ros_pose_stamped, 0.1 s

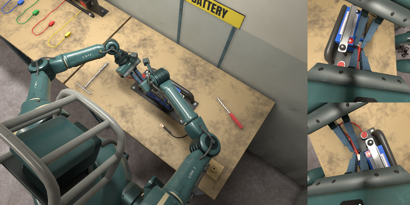R 475 140 892, 10 43 -90, 98 -20 1, 10. L 473 176 886, 0 -70 -71, -100 0 0, 9. Base. Camera 115 -216 1861, 29 26 -92, 61 -79 -4
right_pose: {position: {x: 0.4749, y: 0.1400, z: 0.8921}, orientation: {x: -0.755, y: -0.615, z: -0.179, w: 0.141}}
right_gripper: {position: 0.0096}
left_pose: {position: {x: 0.4734, y: 0.1761, z: 0.8858}, orientation: {x: 0.654, y: -0.654, z: 0.269, w: 0.270}}
left_gripper: {position: 0.0087}
base: {forward: 0.0000, left: 0.0000, turn_left: 0.000}

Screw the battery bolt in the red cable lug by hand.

right_pose: {position: {x: 0.4751, y: 0.1397, z: 0.8921}, orientation: {x: -0.851, y: -0.470, z: -0.206, w: 0.111}}
right_gripper: {position: 0.0245}
left_pose: {position: {x: 0.4725, y: 0.1757, z: 0.8854}, orientation: {x: 0.654, y: -0.654, z: 0.268, w: 0.271}}
left_gripper: {position: 0.0002}
base: {forward: 0.0001, left: 0.0000, turn_left: 0.000}
